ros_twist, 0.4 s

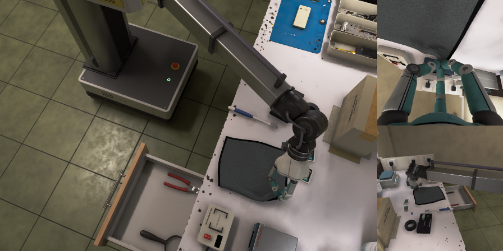R 837 -594 325, 6 -60 -80, 97 -15 18, 2, tips 0 -8 146, 8 6 146, -7 6 147. Camera 637 -836 1242, -14 35 -93, 93 36 0

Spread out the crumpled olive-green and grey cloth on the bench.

twist: {linear: {x: -0.088, y: 0.162, z: 0.090}, angular: {x: -0.53, y: 0.11, z: 0.17}}
gripper: {position: 0.033}
thumb: {thumb_x: 0.000, thumb_y: 0.000, thumb_z: 0.000}
index: {index_x: 0.000, index_y: 0.000, index_z: 0.000}
middle: {middle_x: 0.000, middle_y: 0.000, middle_z: 0.000}
